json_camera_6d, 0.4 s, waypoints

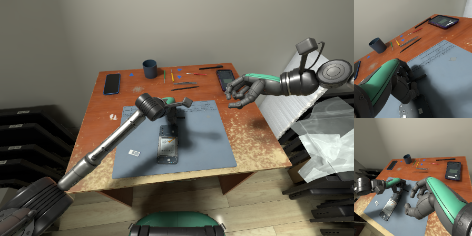R 155 -51 443, -73 60 34, -21 -67 71, 10, tips 21 23 120, 21 52 111, 6 44 81, -9 33 67, -20 35 61. L -8 -3 615, 26 58 77, -2 80 -60, 6, tips 18 -31 106, 18 -62 108, 6 -43 74, -10 -41 66, -21 -39 60. Base. Head 0 44. Camera 1258, 0 -60 -80
{"right": {"position": [0.155, -0.051, 0.443], "rotation": [-0.653, -0.449, -0.610, -0.210, -0.667, 0.715], "gripper": 0.010, "thumb": [0.021, 0.023, 0.120], "index": [0.021, 0.052, 0.111], "middle": [0.006, 0.044, 0.081], "ring": [-0.009, 0.033, 0.067], "little": [-0.020, 0.035, 0.061]}, "left": {"position": [-0.008, -0.003, 0.615], "rotation": [0.965, -0.136, -0.223, -0.024, 0.803, -0.596], "gripper": 0.006, "thumb": [0.018, -0.031, 0.106], "index": [0.018, -0.062, 0.108], "middle": [0.006, -0.043, 0.074], "ring": [-0.010, -0.041, 0.066], "little": [-0.021, -0.039, 0.060]}, "base": [0.000, 0.000, 0.000], "head": [0.003, 0.766]}

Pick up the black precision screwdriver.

{"right": {"position": [0.155, -0.051, 0.443], "rotation": [-0.653, -0.449, -0.610, -0.210, -0.667, 0.715], "gripper": 0.010, "thumb": [0.020, 0.021, 0.122], "index": [0.021, 0.048, 0.111], "middle": [0.006, 0.043, 0.083], "ring": [-0.009, 0.033, 0.067], "little": [-0.019, 0.035, 0.062]}, "left": {"position": [-0.009, 0.001, 0.619], "rotation": [0.965, -0.137, -0.222, -0.024, 0.803, -0.596], "gripper": 0.006, "thumb": [0.018, -0.031, 0.107], "index": [0.018, -0.062, 0.108], "middle": [0.006, -0.044, 0.074], "ring": [-0.010, -0.041, 0.065], "little": [-0.021, -0.039, 0.059]}, "base": [0.000, 0.000, 0.000], "head": [0.004, 0.766]}
